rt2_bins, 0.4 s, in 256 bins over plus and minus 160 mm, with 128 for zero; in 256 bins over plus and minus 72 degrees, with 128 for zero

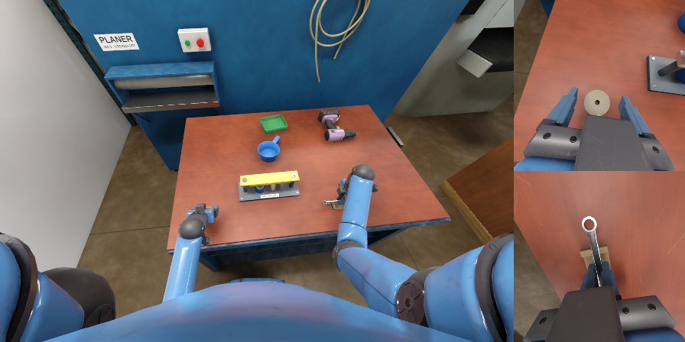R 497 -397 34, -1 0 -100, 100 9 -1, 13. L 438 217 75, 64 5 -77, 7 -100 0, 78. Base. Head 0 55. Camera 102 0 845, 57 0 -82, 0 -100 0

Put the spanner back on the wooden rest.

0 128 128 121 128 127 127 182 128 128 128 128 128 128 45 128 128 128 128 128
